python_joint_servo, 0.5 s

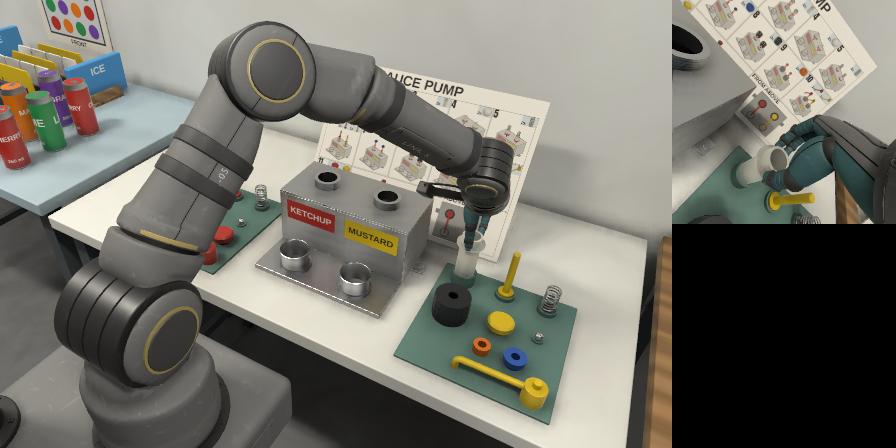R joints 1 41 -37 92 73 39 -79, 554 -207 101, 0 0 -100, 100 0 0, 30, tips 13 16 105, 20 59 106, 5 58 106. Torso joints 536. Base. Camera -136 -322 616, 70 38 -60, 49 -87 2
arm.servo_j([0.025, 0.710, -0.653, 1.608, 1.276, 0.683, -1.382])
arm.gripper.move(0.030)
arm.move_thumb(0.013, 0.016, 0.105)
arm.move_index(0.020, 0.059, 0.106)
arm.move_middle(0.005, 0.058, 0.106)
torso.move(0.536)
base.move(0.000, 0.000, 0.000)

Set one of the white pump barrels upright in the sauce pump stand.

arm.gripper.move(0.012)
arm.move_thumb(0.014, 0.032, 0.102)
arm.move_index(0.019, 0.051, 0.104)
arm.move_middle(0.005, 0.052, 0.103)
